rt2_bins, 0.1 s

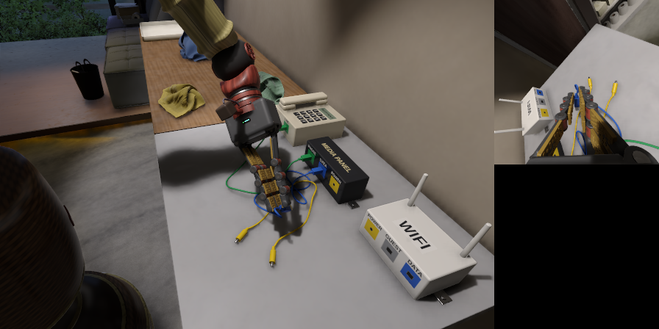R 510 -408 803, -21 -72 -66, -50 66 -56, 10. Camera 227 -643 1175, 51 58 -63, 76 -65 1

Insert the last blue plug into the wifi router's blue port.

0 129 116 125 119 120 122 243
